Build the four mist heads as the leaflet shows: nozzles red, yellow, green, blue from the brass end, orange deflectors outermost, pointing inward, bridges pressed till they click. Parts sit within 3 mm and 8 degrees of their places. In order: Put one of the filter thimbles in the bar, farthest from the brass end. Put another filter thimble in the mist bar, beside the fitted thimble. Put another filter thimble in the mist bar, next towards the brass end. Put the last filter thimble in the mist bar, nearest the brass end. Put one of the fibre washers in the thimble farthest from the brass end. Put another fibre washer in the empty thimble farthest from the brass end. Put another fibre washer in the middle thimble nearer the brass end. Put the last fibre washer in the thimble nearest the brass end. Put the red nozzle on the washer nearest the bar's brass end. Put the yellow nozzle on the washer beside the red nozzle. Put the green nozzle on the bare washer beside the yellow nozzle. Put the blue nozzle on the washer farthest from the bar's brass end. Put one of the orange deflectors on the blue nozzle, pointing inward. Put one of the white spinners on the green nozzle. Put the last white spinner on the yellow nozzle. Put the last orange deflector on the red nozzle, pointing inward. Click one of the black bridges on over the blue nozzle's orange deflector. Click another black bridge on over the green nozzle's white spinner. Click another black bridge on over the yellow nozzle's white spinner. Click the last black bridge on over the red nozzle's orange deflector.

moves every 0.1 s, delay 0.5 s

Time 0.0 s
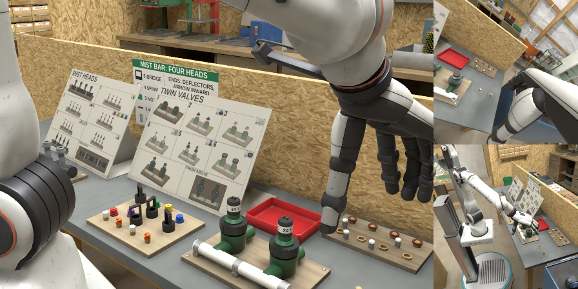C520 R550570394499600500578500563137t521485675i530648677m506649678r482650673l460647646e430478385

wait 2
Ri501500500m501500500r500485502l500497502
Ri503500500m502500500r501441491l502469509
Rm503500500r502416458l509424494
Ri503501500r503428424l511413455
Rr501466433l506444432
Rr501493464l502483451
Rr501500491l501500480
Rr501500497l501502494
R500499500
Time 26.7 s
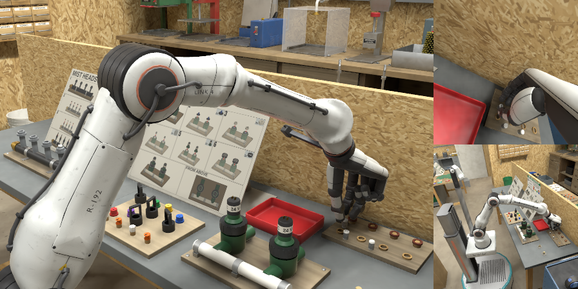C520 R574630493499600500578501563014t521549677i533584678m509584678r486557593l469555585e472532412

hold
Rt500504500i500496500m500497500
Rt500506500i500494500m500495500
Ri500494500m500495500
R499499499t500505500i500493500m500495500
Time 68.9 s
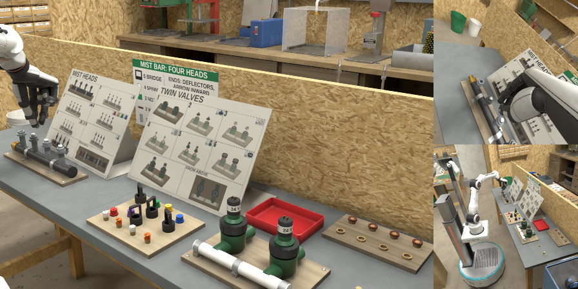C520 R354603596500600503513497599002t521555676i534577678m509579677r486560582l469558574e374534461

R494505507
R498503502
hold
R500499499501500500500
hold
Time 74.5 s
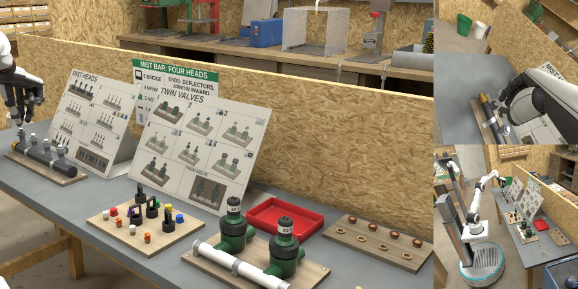C520 R339607611500600502511498599014t521549677i533585678m509582677r486557594l470556584e367547476

Ri494508497
hold
B500499500
B502492500
B504479500
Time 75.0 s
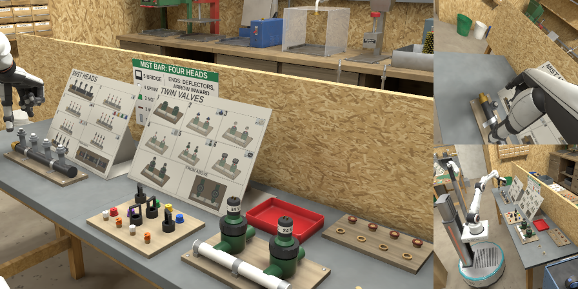C520 R339607611500600502511498599097t521486676i526646677m509562608r486557594l470556584e367547476

B506465500
B508453500
B509446500
B510443500
R500499499 B510444500
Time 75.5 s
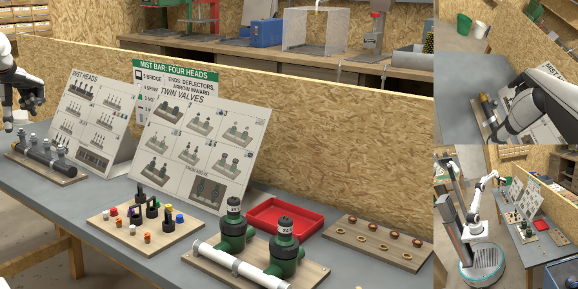C520 R342607609500600502511498599100t521484675i522648676m509562606r486557594l470556584e370547473

B509451500
B507460500
B505472500
B502487500
hold
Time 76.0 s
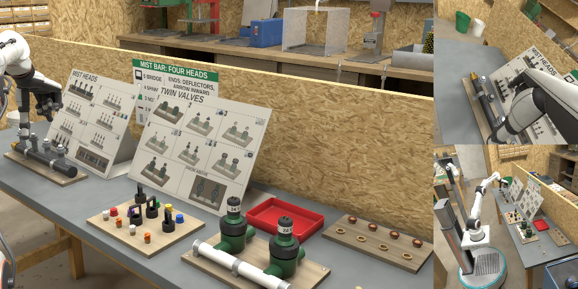C520 R364606589499600502511498599100t521484675i522648676m509562606r486557594l470556584e392547454

hold
hold
hold
R508489493t500509501i500496501
R517482486t500515502i500490502
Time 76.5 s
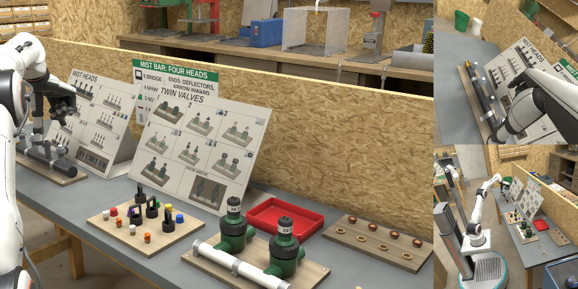C520 R373607581499600502511498599100t521484675i522648676m509562606r486557594l470556584e402547446

R529478477500502500500t500515501i500490501
R538482471500503500500t500512500i500488500
R543486468500504500500t500511500i500488500
R543489468499506500500t500512500i500487500
R544492469499508500500t500513500i500487500
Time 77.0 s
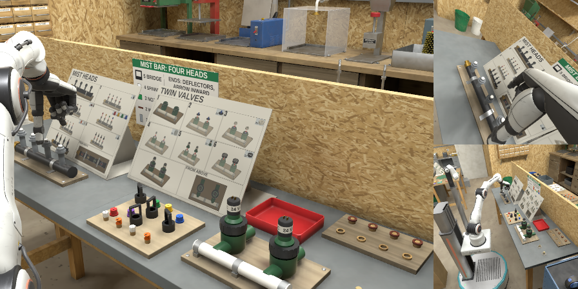C520 R377603579500600502511498599089t522492677i522643678m509562606r486557594l470556584e404543443

R546493469499510499500t500511500i500488500
R545494469499510499500t500509499i500487496
R546495469499511499500t500508494i500488489
R546496470498511499500t500509486i501488482
R546497471498512499500t501508484i502489483
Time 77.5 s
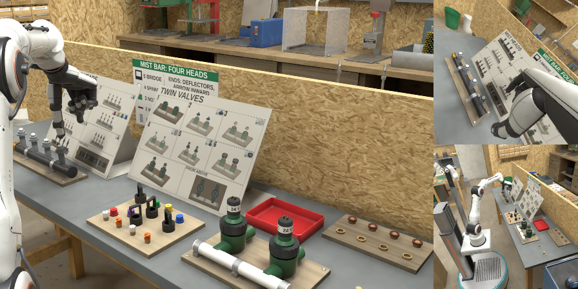C520 R399596562499600504521497598060t522512677i522623678m509562606r486557594l470556584e412529424

R548498471499512499500t500503491i502490490
R547498471499511499500t501505490i501490496
R548498471499511498500t502510493i501494499
R548498471499512498500t502512495i501494500
R548499472499512499500t501509499i501495500
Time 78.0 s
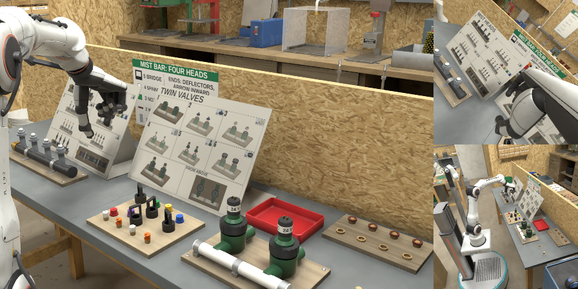C520 R424594545500600503540497591033t522528664i523602660m509562606r486557594l470556584e418522408

R549500473499512499500t500505500
R549501473499512499500
R549501474499512499500
R549501474499511499500t500502500
R549501474499511499500
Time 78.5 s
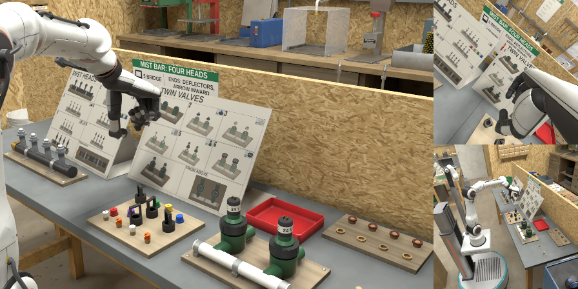C520 R449594530501600504559497581016t524540655i525591657m509562606r486557594l470556584e420520396

R550502474499512498500t500502500
R549502475499512498500t500500499i500497499m500500499r500500499
R549503476499512499500t500501500i499499500m500500499r499500500
R550503476499512499500m500499500r499500500
R551504477499511498500i500501500m500500501r500500501
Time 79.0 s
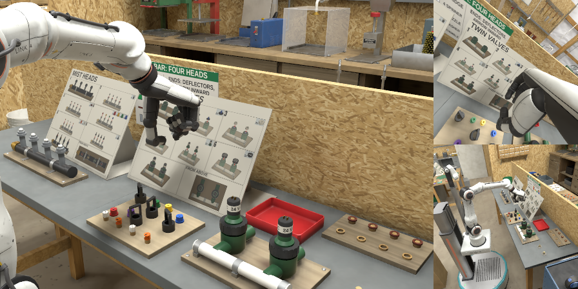C520 R476595515501600503575497566011t524544655i525589657m509562606r486557594l470556584e420519390

R551504477500511498500
R551505477500512499500
R551505477500512499500
R551507478499512498500
R551507479499512498500
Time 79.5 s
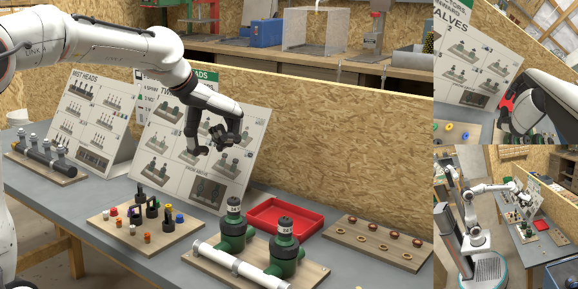C520 R502597502502600502587497549009t524545655i525588657m509561605r485557594l470556584e423519391

R550507480500512498500
R551508480500512498500
R551509481500512499500
R552510482500512499500
R552511482500511498500
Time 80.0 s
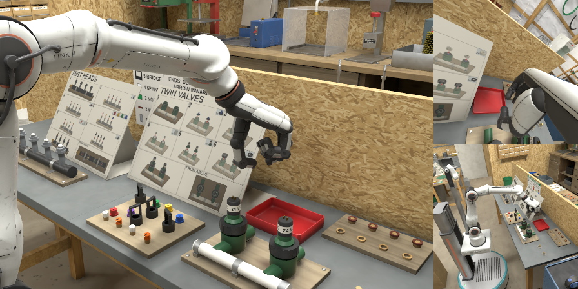C520 R529601489503600501596497529009t524545655i525589656m509562606r486557594l470556584e430521397

R552512483499511498500
R551513484499512498500
R552514485500512498500
R550516487500510498500
R551518488500509498500
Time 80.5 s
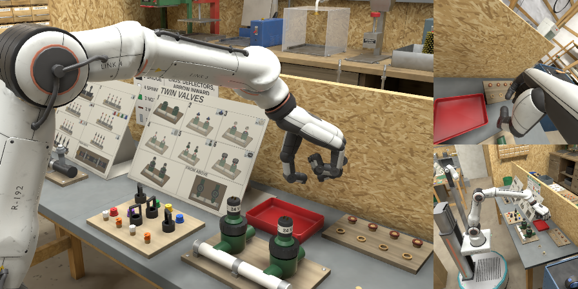C520 R557606479503600501600497508009t524545655i525589656m509562606r486557594l470556584e444526405

R550521491500508498500
R549522494500506498500
R547525497500505498500
R542526500500503498500
R530523502
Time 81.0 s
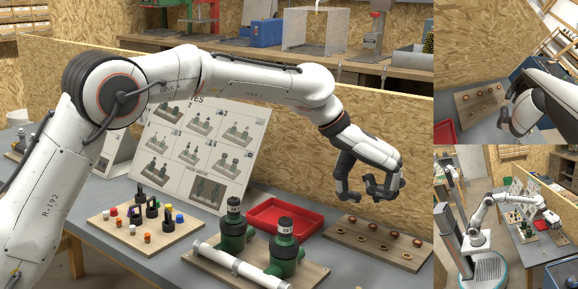C520 R584615471503600500599497488009t524545655i525589656m509562606r486557594l470556584e463537413

R519520502
R509513502
R504508501
hold
R500501500
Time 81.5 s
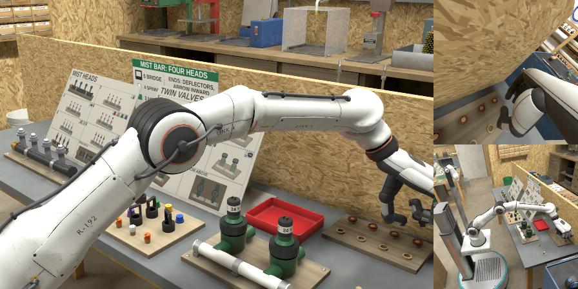C520 R607628469503600499598497481009t524545655i525589656m509562606r486557594l470556584e482558419

hold
hold
hold
R499499500
R498499501
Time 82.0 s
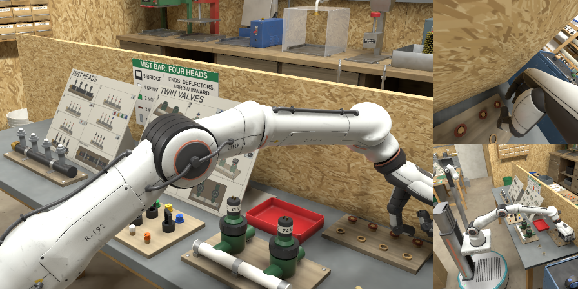C520 R610632470505600499598495481009t524545655i525589656m509562606r486557594l470556584e484561420

hold
hold
hold
hold
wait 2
R501504504
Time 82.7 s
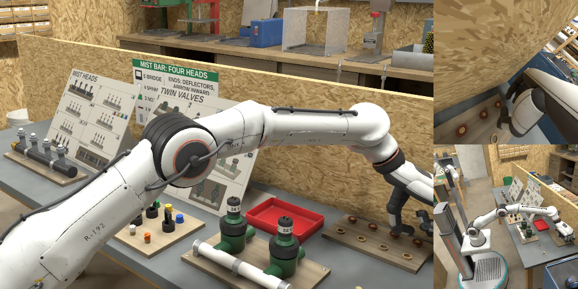C520 R610632470505600499598495481009t524545655i525589656m509562606r486557594l470556584e483561420

R502508508
R501511506
R500510502
R500508500
R499506499
R499502499
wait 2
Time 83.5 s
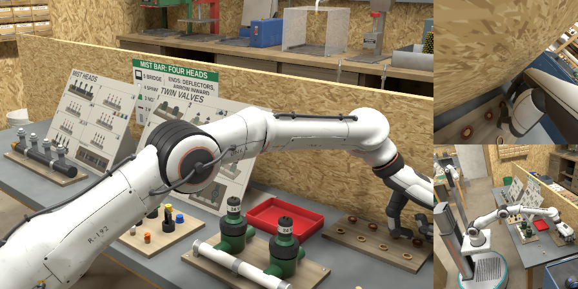C520 R610636472505600499598495481009t524545655i525589656m509562606r486557594l470556584e485564422

Rt500505500i500495500
hold
Ri500495500
Rt500498500i500499500
Rt500500499i500498499m500500498r500500498l500500499
Rm500500496r500500496l500501497
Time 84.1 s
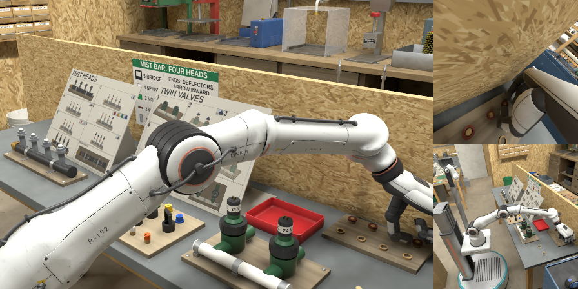C520 R611638472505600499598495481008t524546655i525588656m509562606r486557594l470556584e485564422

Rt500502499i500497499m500499495r500500496l501500496
Rm500500495r500500496l501501496
Rm500500496r500501496l501501497
Rm500501497
Rr500501498
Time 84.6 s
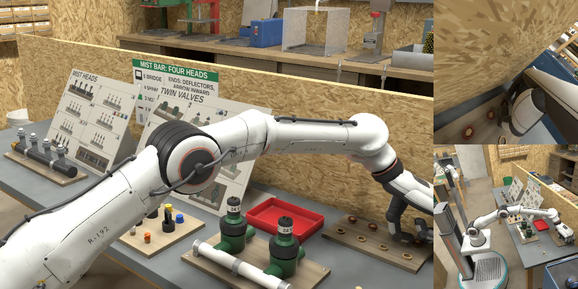C520 R611638472505600499598495481004t524548654i525585656m509562604r486557593l469556583e485564422

R499497499r500501498l500500499
R499492499
R494484500
R485476502
R472473504500499500500
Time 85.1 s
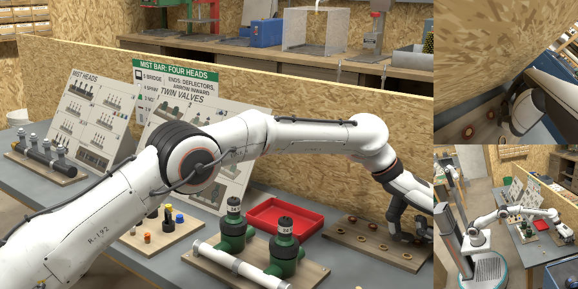C520 R611638472505600499598495481004t524548654i525584657m509562598r486558587l470557579e485564422

R459475506500498500500
R452479507500497500500
R449482509500495501500
R449485510499493501500
R448486511499492501500
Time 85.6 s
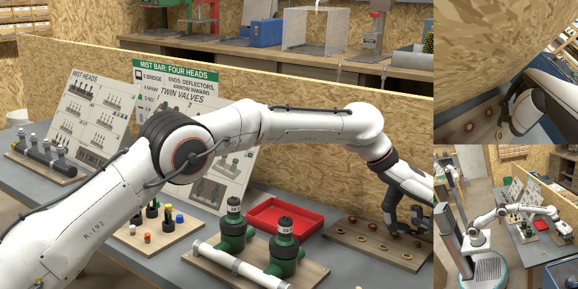C520 R604629474505600500598495482004t524548655i525584657m509562598r486558586l470557578e479556421

R447487512500491502500
R448488512500490502500
R449490512500490501500
R449491513500490501500
R449491514500490502500
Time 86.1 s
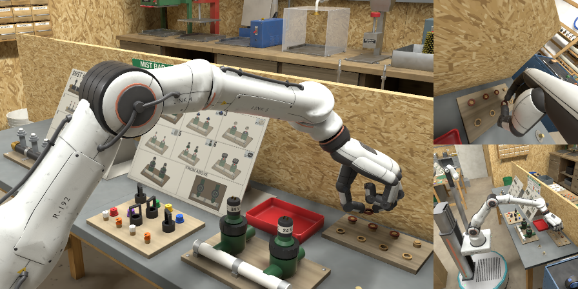C520 R577620479506600500599494492004t524548655i525584657m509562597r486558586l470557578e460536415

R448491516500490502500
R449491515499490502500
R448492516499490502500
R450492516500490502500
R450493517500490501500
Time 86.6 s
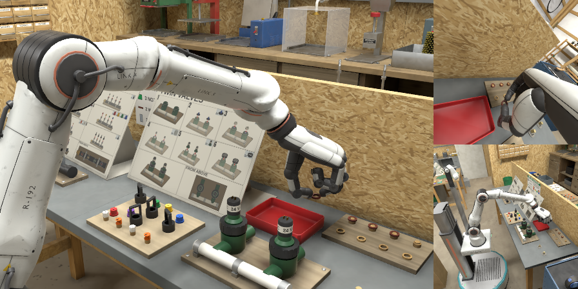C520 R549615487506600501599494511004t524548655i525584657m509562597r486558586l470557578e442526407

R449493518500489501500
R449494518500489502500
R449494519500490502500
R449494520500490502500
R450494520500490502500
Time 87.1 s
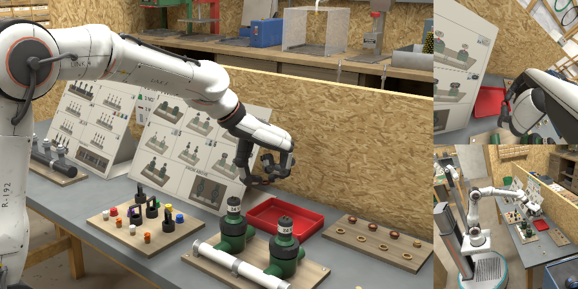C520 R522611496506600502596494529004t524548655i525584657m509562597r486558586l470557578e430521400

R450494520500489501500
R450495521500489501500
R451496521500490502500
R452496522500490502500
R451496523501489501500
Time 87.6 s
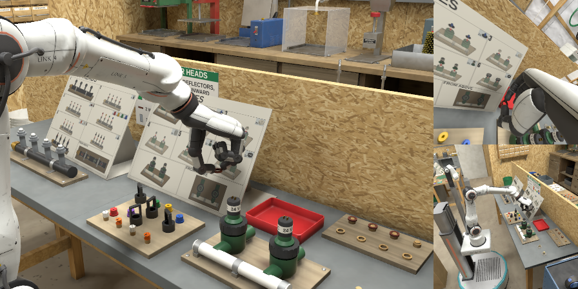C520 R495608507505600502589494546004t524548655i525584657m509562597r486558586l470557578e423520395

R452496523501489501500
R452496524500490502500
R453497524500490502500
R453498524501490501500
R452498525501490501500
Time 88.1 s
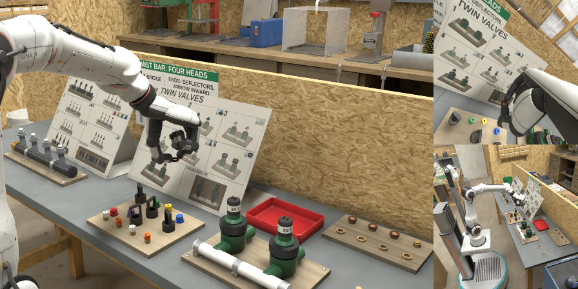C520 R468606520505600503578494562004t524548655i525584657m509562597r486558586l470557578e420520395

R452497526500489501500
R453498526500489501500
R454499526501490502500
R454500527501490501500
R455500528501490501500
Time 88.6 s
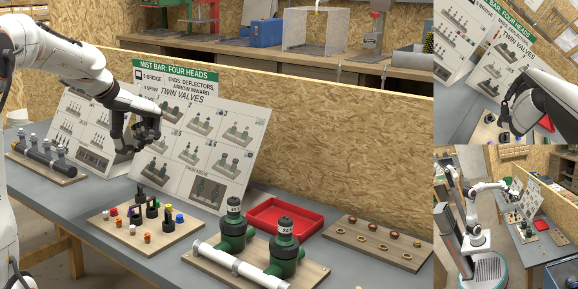C520 R442605533504600504565495576004t524548655i525584657m509562597r486558586l470557578e418521401

R454501528501490501500
R455502528501491501500
R456503529501493501500
R457504530501494501500
R458507530501495501500
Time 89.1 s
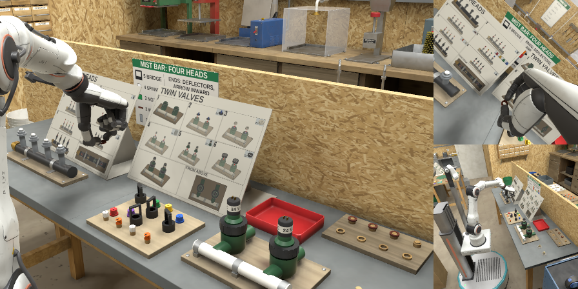C520 R416605549503600503549496587004t524548655i525584657m509562597r486558586l470557578e414524414

R461510528502497501500
R467511524502498501500
R477512517
R487511511
R495508505
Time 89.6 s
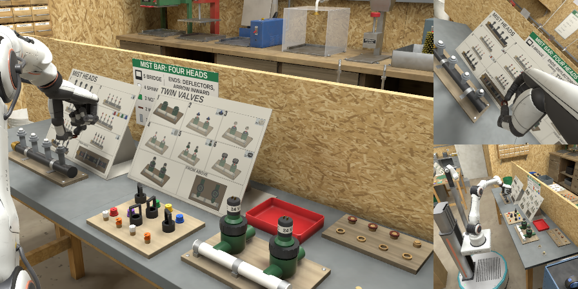C520 R392607565503600503538496593004t524548655i525584657m509562597r486558586l470557578e407533430

R499503502501500501500
R500501500
hold
hold
hold
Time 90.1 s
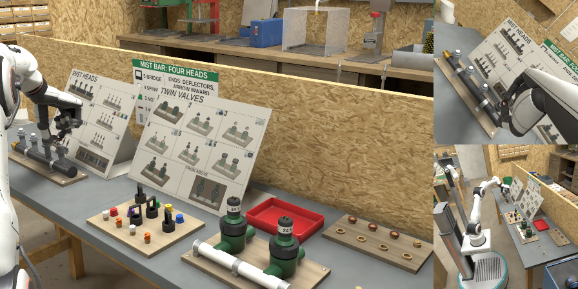C520 R381613574502600504536496593004t524548655i525584657m509562597r486558586l470557578e402541439

hold
hold
R502499498
hold
hold
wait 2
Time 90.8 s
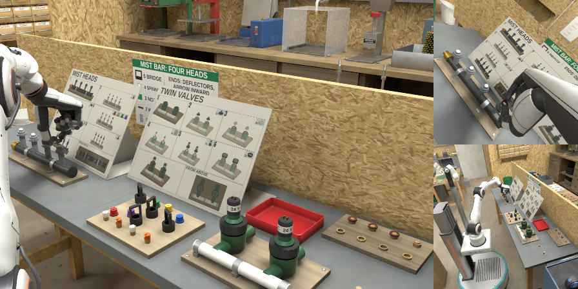C520 R381614574501600505536495593004t524548655i525584657m509562597r486558586l470557578e402541439

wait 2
R501503500
R501507501
R501508500
R500505499
R500504499
R500504499
hold
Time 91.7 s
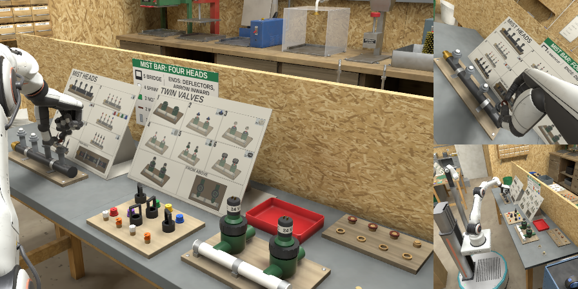C520 R382615574501600504536495593004t524548655i525584657m509562597r486558586l470557578e402541439

R501500499
hold
hold
Rt501502499
Rt500501500i500499500
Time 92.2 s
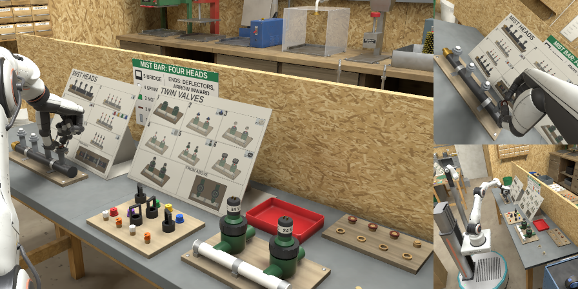C520 R382618574501600504536495593004t524548655i525584657m509562597r486558586l470557578e402541440

Rt500499500i500501500
Rt500498500i500502500
Rt500497500i500503500
Ri499504500m500500503r500500503l500500502
Rl501498504
Rt500499500m500500503l501498504
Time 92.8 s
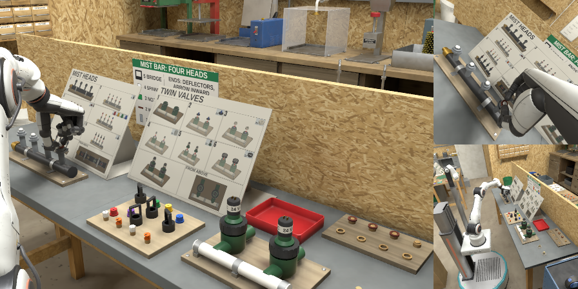C520 R382619574501600505536495593004t524548655i525584657m509562597r486558586l470557578e402541440

Rm500500503r499500503l501499504
Rm500500503r499500503
Rm500500503l500500502
Rm500500503r500500502
Rr500499502l500500501
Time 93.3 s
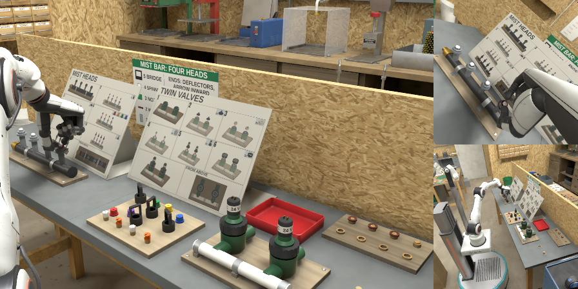C520 R382619574501600505536495593009t524545655i525589657m509562600r486558589l470556581e402541440

R500498499
R502491497
R505485493
R517486480
R530492468500502500500
R538495463500504500500
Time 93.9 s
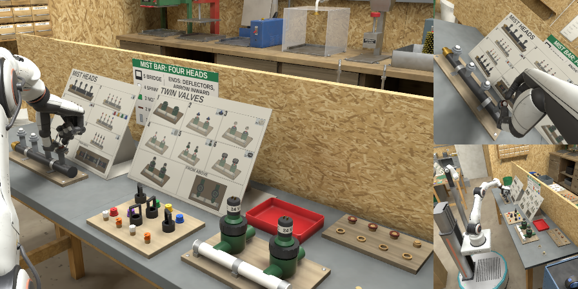C520 R382619574501600505536495593010t524545655i525589657m509561605r486557593l469555584e402541440

R540497462500505500500
R542498462499507500500
R542499464499509500500
R543500465499510500500
R544500465498511499500
